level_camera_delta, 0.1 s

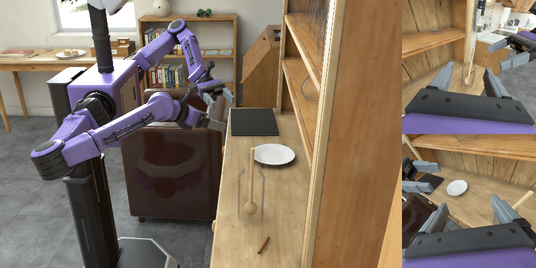R 19 524 1151, 74 47 48, 54 0 -84, 94. L 60 511 1291, 39 19 -90, -92 9 -38, 67. Camera 863, -2 44 90, 100 3 0

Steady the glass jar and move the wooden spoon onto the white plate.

R522554471502516495500 L507522460501498501497
